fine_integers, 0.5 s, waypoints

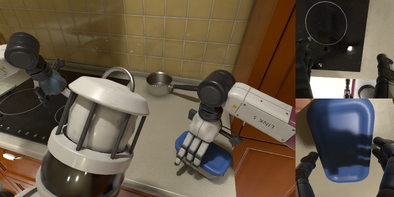R 552 -198 965, 1 0 -100, -89 45 -1, 108, tips 0 -63 145, 23 62 146, 0 62 147, -23 91 138. L 559 290 1041, 30 0 -95, 0 -100 0, 126, tips 0 76 145, 23 -74 147, 0 -74 147, -23 -74 147. Camera 166 -148 1436, 76 24 -60, 29 -96 -2
55162,-19807,96509,-16424,26705,-57,10807,0,-6347,14495,2303,6170,14647,0,6229,14653,-2303,9143,13818,55888,29009,104086,-31033,-33,-4739,12610,0,7574,14486,2303,-7406,14654,0,-7406,14654,-2303,-7406,14654

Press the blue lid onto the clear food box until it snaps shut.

55175,-19818,99820,-16423,26708,-52,12300,0,-7108,14489,2303,7082,14648,0,7038,14654,-2303,10179,12960,55908,29000,104037,-31035,-35,-4726,12610,0,7575,14486,2303,-7406,14654,0,-7406,14654,-2303,-7406,14654
